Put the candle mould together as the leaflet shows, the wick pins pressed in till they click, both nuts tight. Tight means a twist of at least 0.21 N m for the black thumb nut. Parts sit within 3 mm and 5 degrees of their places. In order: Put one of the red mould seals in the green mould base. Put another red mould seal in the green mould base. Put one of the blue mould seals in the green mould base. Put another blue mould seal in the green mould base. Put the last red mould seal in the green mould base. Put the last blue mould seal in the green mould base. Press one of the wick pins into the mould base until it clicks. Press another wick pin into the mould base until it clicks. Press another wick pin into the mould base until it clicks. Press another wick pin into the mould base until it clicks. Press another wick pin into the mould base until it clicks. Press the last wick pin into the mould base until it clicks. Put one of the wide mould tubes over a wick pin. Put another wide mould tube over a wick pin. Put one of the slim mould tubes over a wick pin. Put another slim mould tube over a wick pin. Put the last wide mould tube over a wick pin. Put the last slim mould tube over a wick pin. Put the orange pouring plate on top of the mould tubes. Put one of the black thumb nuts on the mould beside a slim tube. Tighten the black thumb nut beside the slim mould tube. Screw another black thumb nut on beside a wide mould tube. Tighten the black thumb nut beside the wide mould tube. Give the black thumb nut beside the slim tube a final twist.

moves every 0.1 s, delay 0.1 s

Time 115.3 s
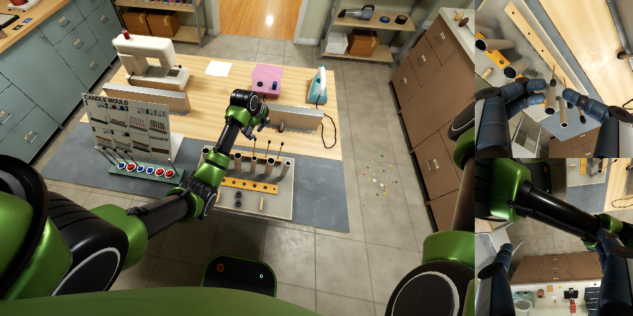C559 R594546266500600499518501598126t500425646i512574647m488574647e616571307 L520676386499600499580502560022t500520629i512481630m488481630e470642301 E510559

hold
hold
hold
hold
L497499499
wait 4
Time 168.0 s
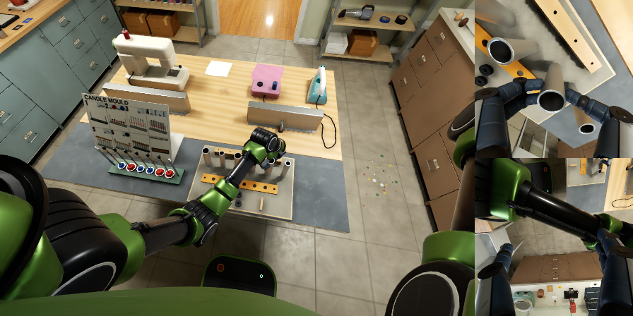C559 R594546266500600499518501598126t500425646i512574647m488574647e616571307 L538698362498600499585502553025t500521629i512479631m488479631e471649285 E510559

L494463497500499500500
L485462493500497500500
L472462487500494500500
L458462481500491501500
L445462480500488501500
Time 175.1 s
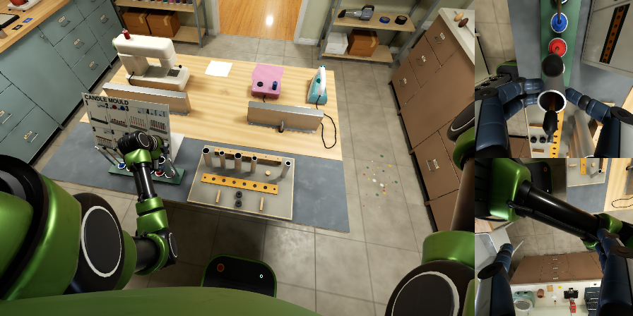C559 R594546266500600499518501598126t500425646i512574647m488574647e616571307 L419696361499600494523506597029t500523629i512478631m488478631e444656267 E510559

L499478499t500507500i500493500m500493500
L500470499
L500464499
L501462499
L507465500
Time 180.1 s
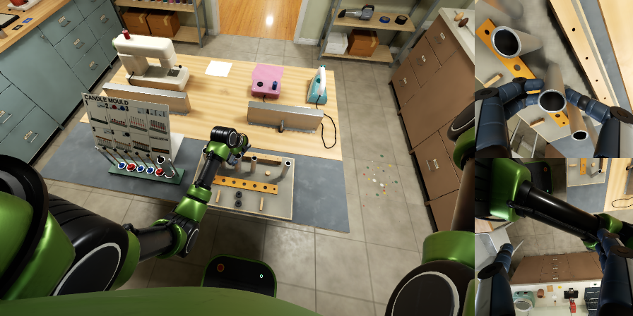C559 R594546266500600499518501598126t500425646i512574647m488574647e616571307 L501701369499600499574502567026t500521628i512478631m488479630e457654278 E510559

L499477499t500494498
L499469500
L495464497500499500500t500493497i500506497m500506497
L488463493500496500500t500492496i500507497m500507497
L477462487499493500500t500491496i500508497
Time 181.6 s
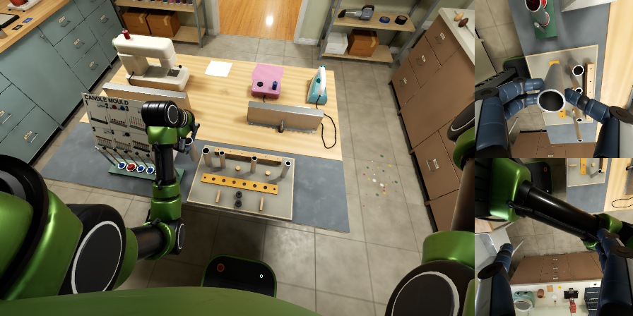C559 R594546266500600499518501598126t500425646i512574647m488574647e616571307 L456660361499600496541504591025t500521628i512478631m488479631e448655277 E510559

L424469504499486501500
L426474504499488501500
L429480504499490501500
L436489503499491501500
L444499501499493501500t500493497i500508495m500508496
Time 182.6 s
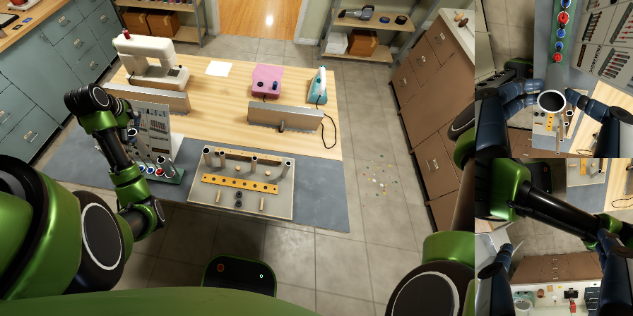C559 R594546266500600499518501598126t500425646i512574647m488574647e617571307 L407652364499600494514506599025t500521628i512479630m488479630e433649289 E510559

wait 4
L500499498
L501499498
hold
hold
hold
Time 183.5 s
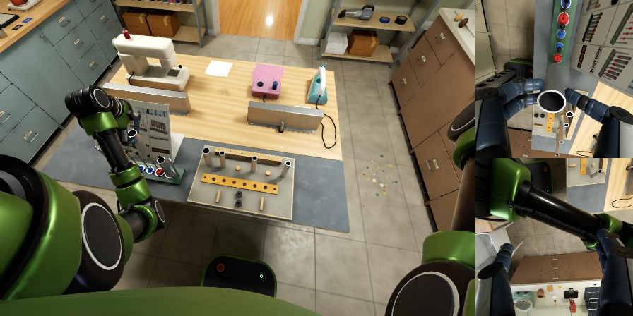C559 R594546266500600499518501598126t500425646i512574647m488574647e617571307 L407652363499600494514506599025t500521628i512479630m488479630e433650288 E510559

L500505500
L500512500
L500525500
L500536499
L500549499
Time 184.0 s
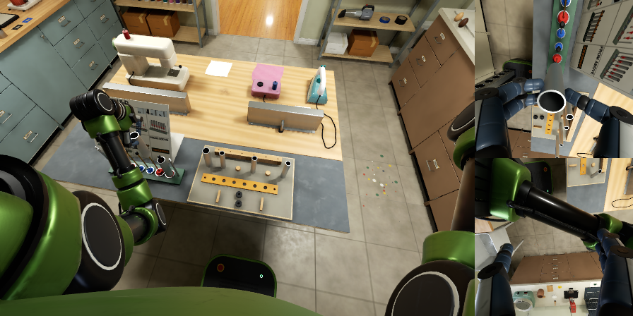C559 R594546266500600499518501598126t500425646i512574647m488574647e617571307 L407658364499600494514506599025t500521628i512479630m488479630e434650286 E510559

L500556499
L500561499
L500560498
L500552498
L500543498
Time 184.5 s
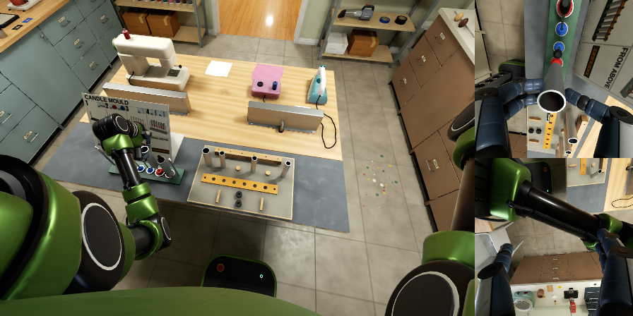C559 R594546266500600499518501598126t500425646i512574647m488574647e617571307 L407682364499600493514507599025t500521628i512479630m488479630e438654277 E510559

L500532499
L500524499
L500517499
L500512499
L499507499
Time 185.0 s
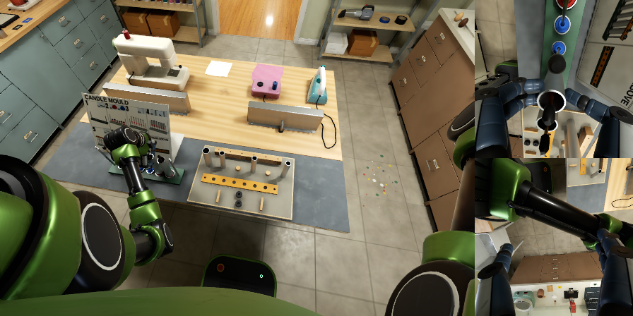C559 R594546266500600499518501598126t500425646i512574647m488574647e616571307 L407695364499600494514506599025t500521628i512479630m488479630e440655273 E510559

hold
hold
L500500499
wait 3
Lt500495499i500506497m500506497
L499499499t500498499i500502499m500502499
Lt500501500i500499500m500499500
Lt500502500i500498500m500498500
L500495499t500503500i500496500m500497500
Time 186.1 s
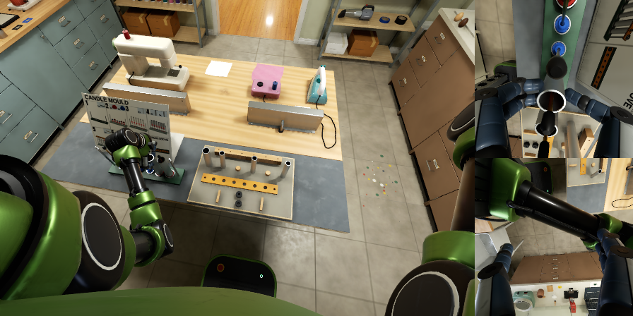C559 R594546266500600499518501598126t500425646i512574647m488574647e616571307 L407696364499600494514506599028t500522629i512478630m488478630e440655273 E510559

L500488499t500504500i500496500m500496500
L500476499t500507500i500494500m500494500
L500467499
L500462499
L502461499t500497500i500503500m500503500
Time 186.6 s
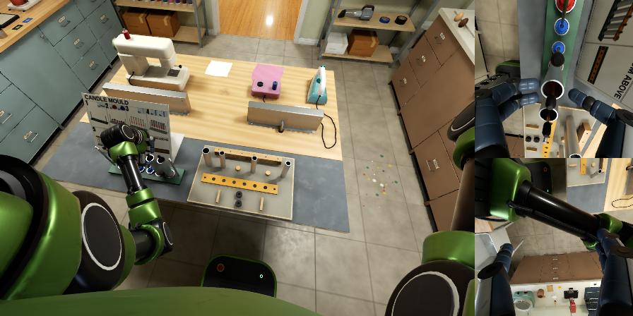C559 R594546266500600499518501598126t500425646i512574647m488574647e616571307 L407690364499600494514506599040t500529629i512472630m488472630e440655274 E510559

L509464499500501500500t500497500i500503500m500503500
L520469499500503500500
L535476499500506500500t500498500i500502500m500502500
L549482499500509499500t500494498i500505499m500505499
L563488499500511499500t500498500i500502500m500501500
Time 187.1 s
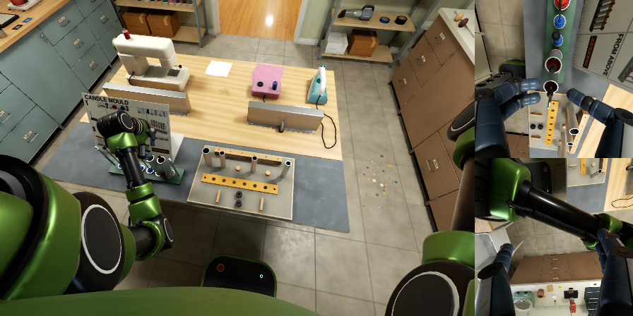C559 R594546266500600499518501598126t500425646i512574647m488574647e617571307 L415675364498600495518506598035t500526629i512474630m488475630e440654276 E510559

L572492498500513499500t500501501i500500501
L578496498500515499500i500499501
L580498498501516499500i500499500
L581500498501517499500
L580501497501517499500
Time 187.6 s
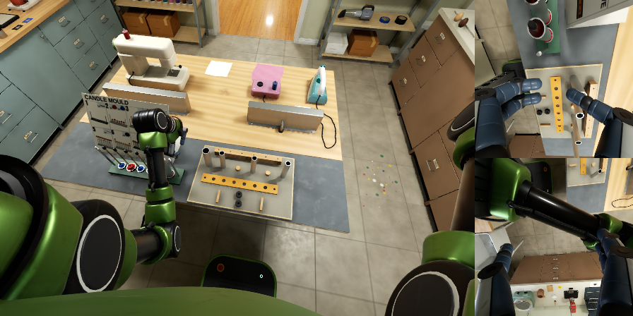C559 R594546266500600499518501598126t500425646i512574647m488574647e616571307 L446672364498600495538505592033t500526629i512475631m488475630e446655274 E510559

L580504496501518499500
L580506496500518499500
L580508496500519498500
L580510497501519498500
L579512497501519498500
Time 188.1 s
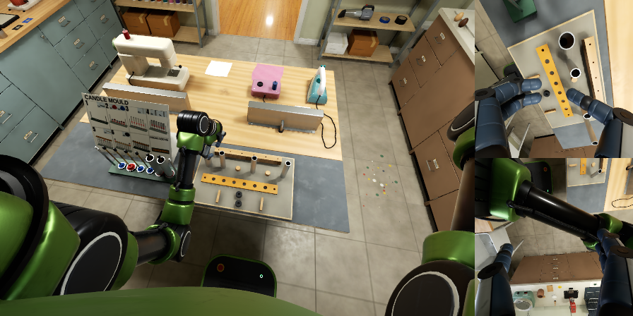C559 R594546266500600499518501598126t500425646i512574647m488574647e616571307 L480674363497600497561505579034t500526629i512475630m488475630e452655274 E510559

L579513496501519498500
L579513496501518498500
L580514497501518498500
L580514497500518498500
L579514497500517498500
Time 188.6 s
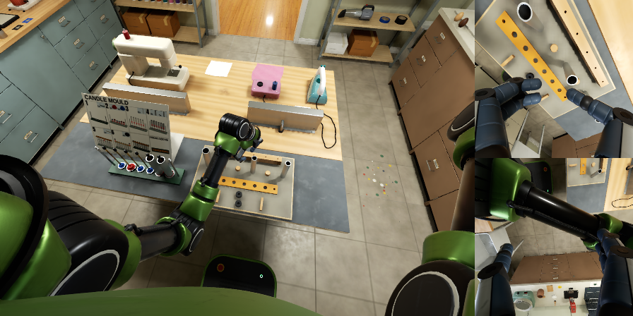C559 R594546266500600499518501598126t500425646i512574647m488574647e616571307 L511679362497600498579503562034t500526629i512475630m488475630e461653279 E510559

L576513497501516498500
L571513497501514499500
L563512497501512499500
L554510498500509499500
L542509498500506498500
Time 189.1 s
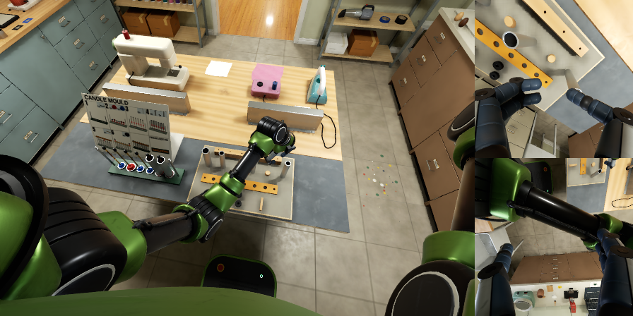C559 R594547266500600499518501598126t500425646i512574647m488574647e616571307 L545686360497600499591503541034t500526629i512475630m488475630e475647287 E510559

L531507499
L517505499
hold
L501500499
hold
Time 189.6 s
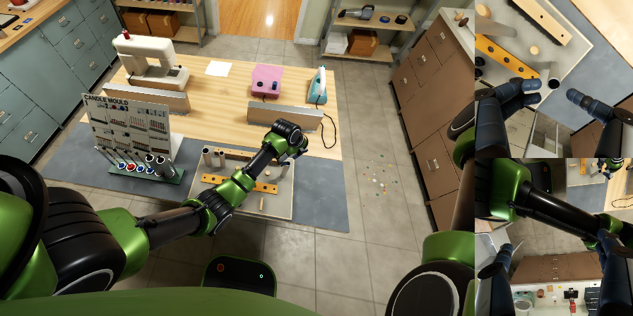C559 R594546266500600499518501598126t500425646i512574647m488574647e616571307 L556688360498600499593502538034t500526629i512475630m488475630e481643291 E510559

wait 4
L498499500
hold
hold
L498499499
hold
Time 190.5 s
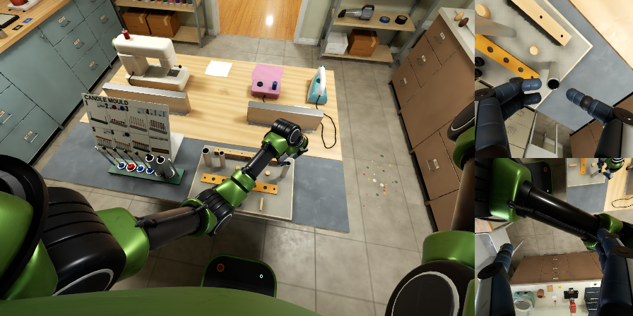C559 R594546266500600499518501598126t500425646i512574647m488574647e616571307 L556688360499600499593502538034t500526629i512475630m488475630e482643291 E510559

hold
L499507497t500499500i500501500
L500516496501501500500t500496498i500503499m500503499
L500526496t500499500i500501500m500501500
L499529497t500495498i500504499m500504499
L499525498t500499500i500501500m500501500
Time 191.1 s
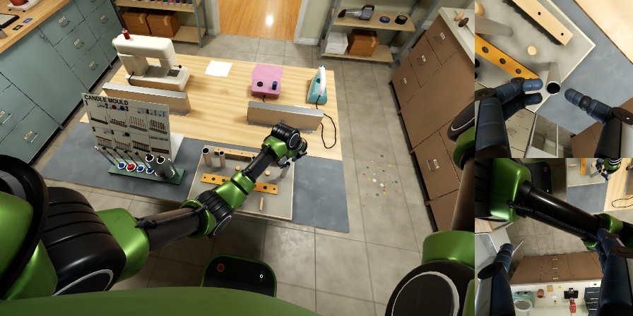C559 R594546266500600499518501598126t500425646i512574647m488574647e616571307 L556694359498600500593502537030t500524629i512477630m488477630e481644290 E510559

L499518499t500496498i500503499m500503499
L499509499t500497502i500504501m500504501
L498504499
Lt500497502i500504501m500504501
Lt500495500i500505500m500505500
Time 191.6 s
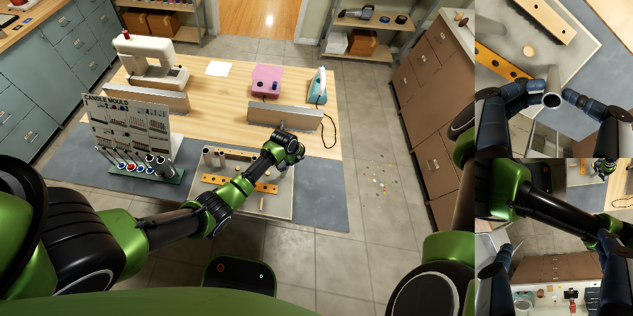C559 R594546266500600499518501598126t500425646i512574647m488574647e616571307 L556700359498600500593502537021t500519630i512481631m488481630e481644289 E510559

Lt500497500i500505500m500505500
Lt500498499i500501500m500501500
Lt500495497i500503498m500503498
Lt500491494i500506496m500505496
L499495499t500490494i500507496m500507496
L499487499i500508496m500508496
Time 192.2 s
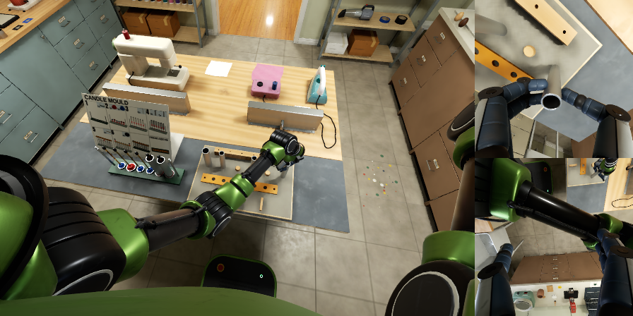C559 R594546266500600499518501598126t500425646i512574647m488574647e616571307 L556701359498600500593502537017t500517629i512483631m488483630e481644289 E510559

L499476499
L499468499t500494497i500505497m500506497
L493464499500498500500t500493497i500506497
L484465498500496500500m500507497
L469467497500494500500t500492496i500507496m500508496
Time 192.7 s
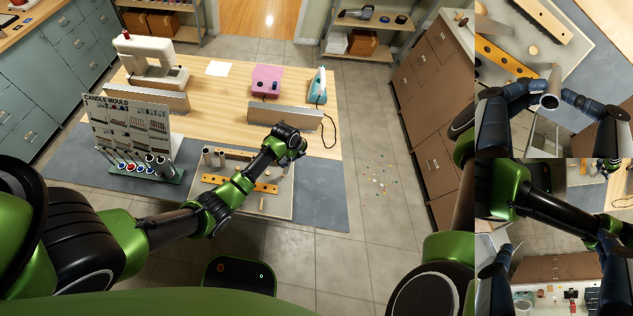C559 R594547266500600499518501598126t500425646i512574647m488574647e616571307 L555690359499600500593501538016t500516628i512483631m488483631e481644289 E510559

L455469496500491500500i500508496
L441470495499489501500
L430471494499486501500
L424472493499485501500
L420474493499484501500
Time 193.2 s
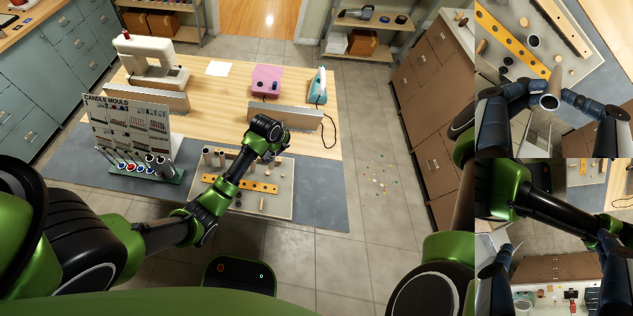C559 R594546266500600499518501598126t500425646i512574647m488574647e616571307 L533677358499600500586501551016t500516628i512483631m488483631e471649284 E510559

L419475494499483501500
L419476496499482501500
L419476499499482502500
L418477502499482502500
L418477505499482502500
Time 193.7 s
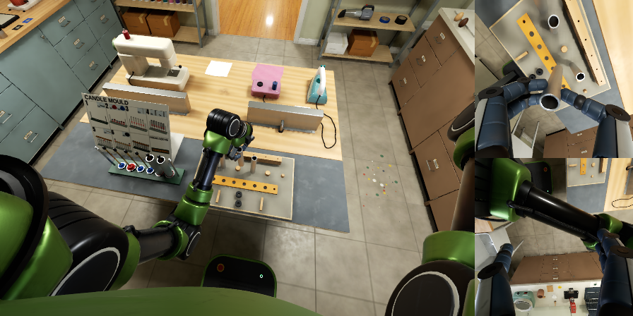C559 R594546266500600499518501598126t500425646i512574647m488574647e616571307 L500666356498600498570502571016t500516628i512483631m488483631e459654277 E510559

L418478507499482501500
L418477508500483501500
L418476508500483501500t500493498m500509496
L418476507499484501500
L418478507499484501500
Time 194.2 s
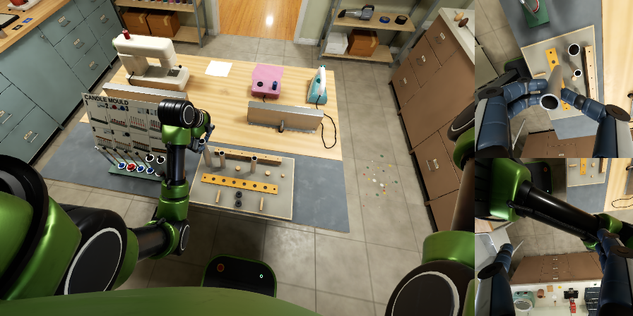C559 R594546266500600499518501598126t500425646i512574647m488574647e616571307 L466657359499600497550503587016t500516629i512484631m488483631e451654277 E510559

L417480507499485501500
L417482507500485501500
L416484507500486501500
L416486507499487501500
L417489507499488501500
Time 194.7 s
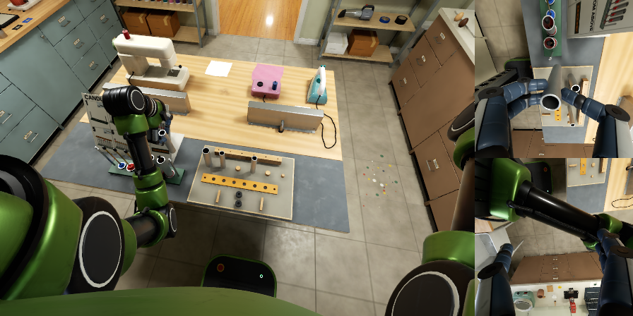C559 R594546266500600499518501598126t500425646i512574647m488574647e616571307 L435650362499600496532504595016t500516629i512484631m488483631e442652285 E510559

L420492506499489501500
L428497505500491501500
L438503504500493501500
L453510503500495501500
L468515502
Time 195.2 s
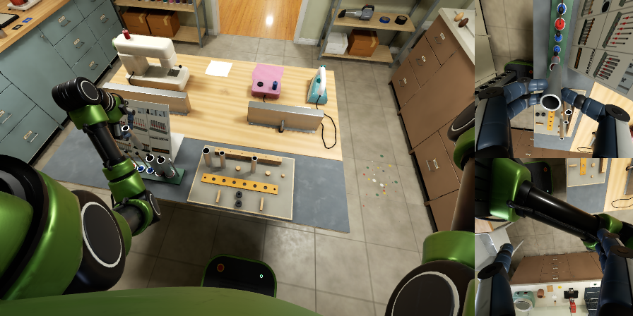C559 R594546266500600499518501598126t500425646i512574647m488574647e617571307 L401648365500600495516505599016t500516629i512484631m488483631e429647292 E510559

L482515501
L492510499
L498504499501500501500
hold
hold
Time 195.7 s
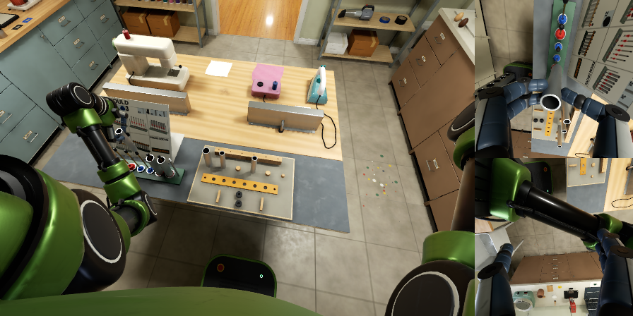C559 R594546266500600499518501598126t500425646i512574647m488574647e617571307 L394652366499600495514505599016t500516629i512484631m488483631e427647291 E510559

hold
Lm500509495
hold
hold
L501499498
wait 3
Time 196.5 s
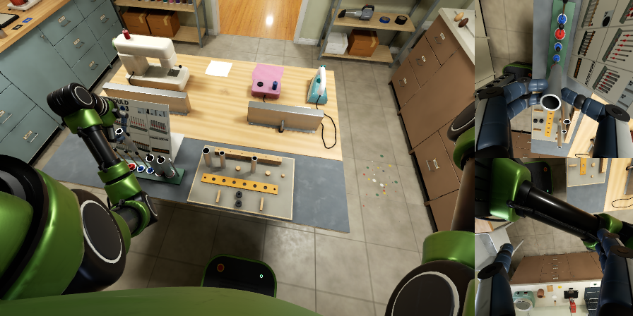C559 R594546266500600499518501598126t500425646i512574647m488574647e617571307 L394652366499600495514505599016t500517629i512484631m488483631e427647291 E510559

L500502499498500500500
L500504499496500500500
L500507499496500500500
L500510499
L500521498
L500534498
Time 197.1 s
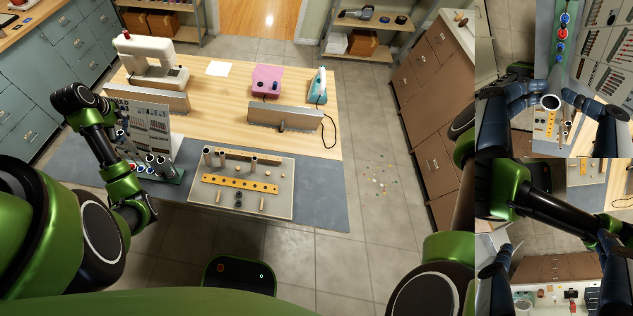C559 R594546266500600499518501598126t500425646i512574647m488574647e617571307 L394654366499600492514508599016t500517629i512484631m488483631e427647291 E510559

L500547498
L500557498
L500560499
L500560499
L500552499
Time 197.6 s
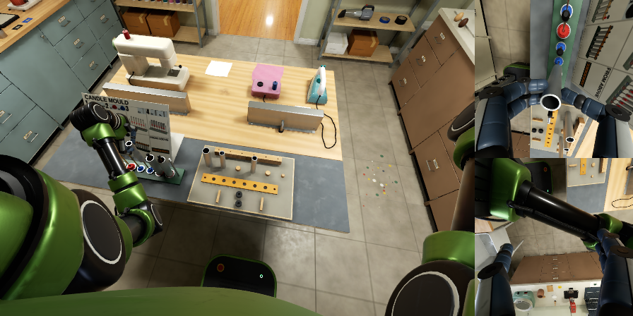C559 R594546266500600499518501598126t500425646i512574647m488574647e617571307 L394674366499600491514509599016t500517629i512484631m488483631e432651284 E510559

L500543498
L500532498
L500524498
L500517499t500493497m500509494
L500513499
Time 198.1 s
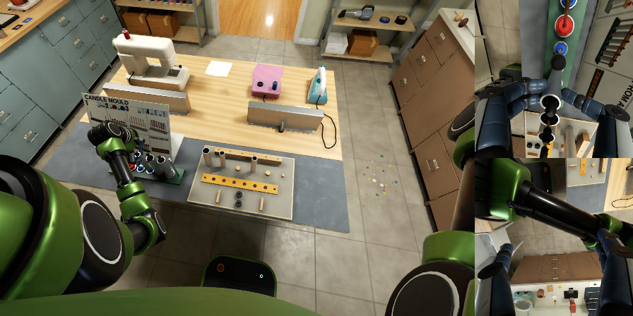C559 R594546266500600499518501598126t500425646i512574647m488574647e617571307 L394693366499600491514509599016t500517629i512484631m488483631e434653279 E510559

hold
hold
L500500499
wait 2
L500499499t500496499i500504498m500505497
Lt500499500i500501500m500501500
Lt500502500i500498500m500498500
Lt500503500i500497500m500497500
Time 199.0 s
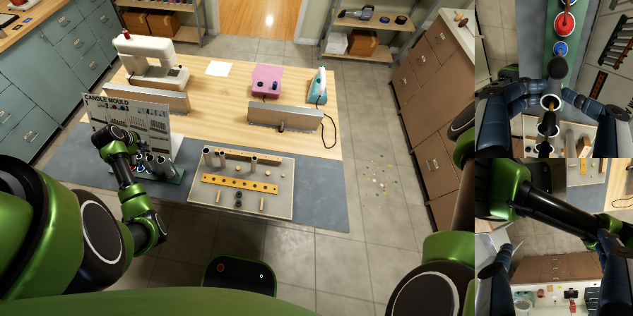C559 R594546266500600499518501598126t500425646i512574647m488574647e616571307 L394696366499600491514509599017t500517630i512484631m488483630e435653279 E510559

L500494499t500504500i500496500m500496500
L500487499t500508500i500492500m500492500
L500476499i500494500m500494500
L500467499
L500461499m500499500
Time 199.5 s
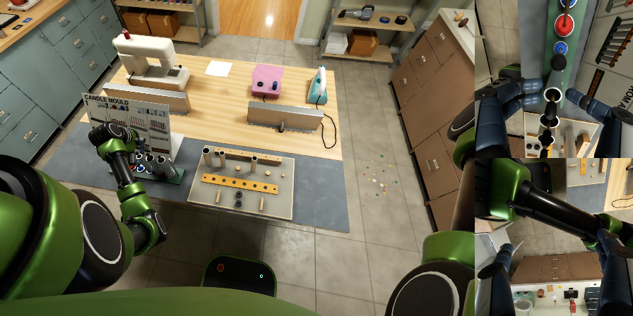C559 R594546266500600499518501598126t500425646i512574647m488574647e617571307 L394691366499600492515509599033t500526630i512476631m488475631e434653279 E510559

L502460499
L511464499
L523469498500502499500
L540475498500506499500
L554480497500510499500
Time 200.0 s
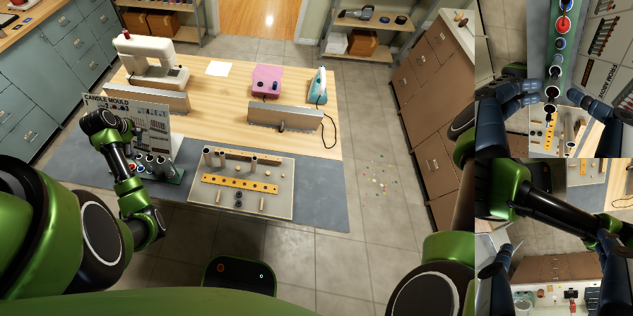C559 R594546266500600499518501598126t500425646i512574647m488574647e617571307 L399676366499600492516508598035t500527630i512475631m488475631e434652282 E510559

L567486497501514500500
L575490496501517499500
L580494497502519499500
L582498497501519499500
L582502498501519499500
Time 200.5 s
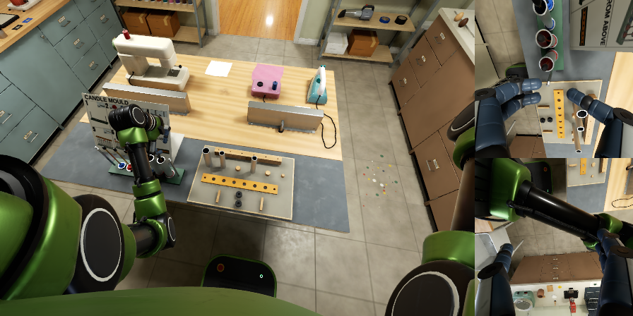C559 R594546266500600499518501598126t500425646i512574647m488574647e616571307 L429671365497600494537507593035t500527630i512475631m488475631e441654278 E510559

L582505499501519498500
L581509500502519498500
L581512500502518498500
L580515500501517498500
L580517501501515498500
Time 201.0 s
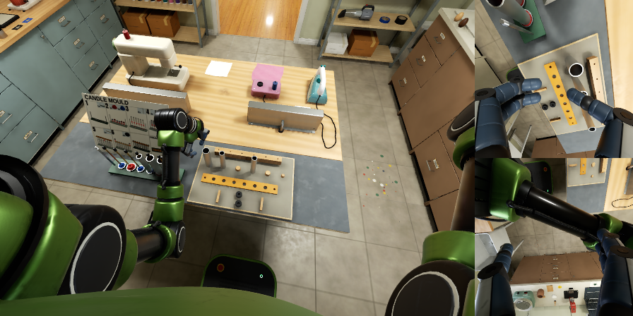C559 R594546266500600499518501598126t500425646i512574647m488574647e616571307 L463674365496600497561505579035t500527630i512475631m488475631e449655275 E510559

L580519502501514498500
L580520502501513498500
L577519502501511498500
L573518502501510498500
L565517501501508498500
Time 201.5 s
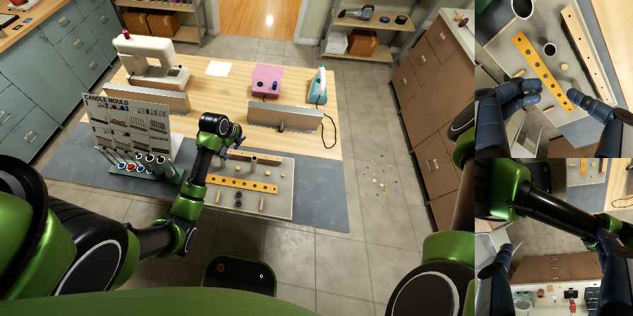C559 R594546266500600499518501598126t500425646i512574647m488574647e616571307 L497682366497600498575504566035t500527630i512475631m488475631e456654278 E510559

L556515501501506498500
L543513501
L532510501501502499500
L518506500
L508503500
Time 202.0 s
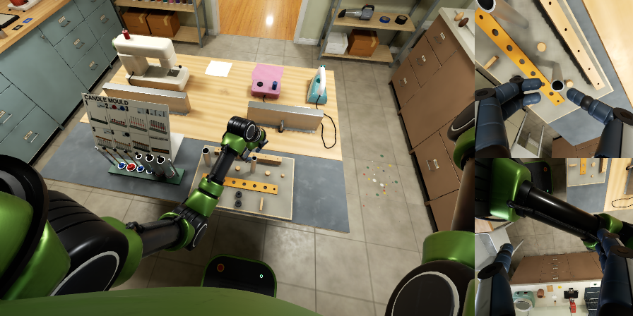C559 R594547266500600499518501598126t500425646i512574647m488574647e616571307 L518688366498600499580503560035t500527630i512475631m488475631e463652282 E510559

hold
hold
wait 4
L498499499
L497499499
hold
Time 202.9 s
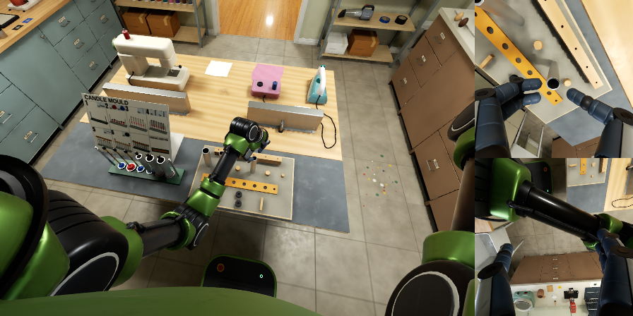C559 R594546266500600499518501598126t500425646i512574647m488574647e616571307 L519689367498600499580502560035t500527630i512475631m488475631e464651283 E510559

hold
hold
L500508498t500497500i500503500m500503500
L501516497t500497499i500502499m500502499
L501525496t500497500i500502500m500503500
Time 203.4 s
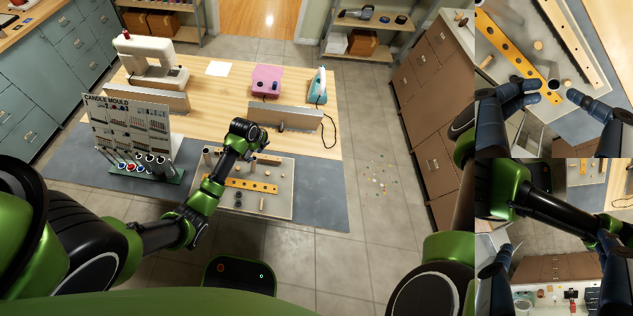C559 R594546266500600499518501598126t500425646i512574647m488574647e616571307 L519690366498600499580502560032t500525630i512476631m488476631e464651283 E510559

L500528498t500497498i500503499m500503499
L500524498t500500501i500501500m500500501
L499517499t500497499i500503499m500502499
L499509499t500498501i500503500m500503500
L499505499t500495500i500505500m500505500
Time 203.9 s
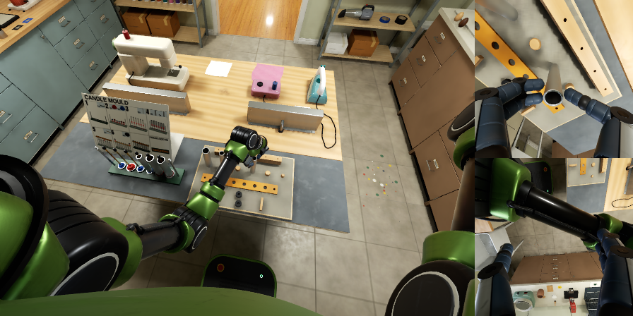C559 R594546266500600499518501598126t500425646i512574647m488574647e616571307 L520700366498600499580502560026t500522629i512479630m488478630e464652281 E510559

Lt500496501
Lt500495500i500504500m500505500
Lt500500501i500502500m500505500
Lt500501500i500499500m500505500
Lt500496498i500502499m500501499
Lt500491495i500505498m500502498
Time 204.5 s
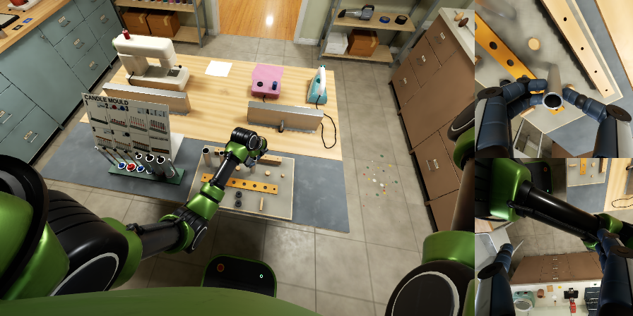C559 R594546266500600499518501598126t500425646i512574647m488574647e616571307 L520701366498600499580502560018t500519630i512483631m488485631e463652281 E510559

L499495500t500493497i500503499m500501499
L499488500i500504498m500503498
L499478500i500505498m500504498
L498470499t500494497i500506497m500505497
L494465499500499499500
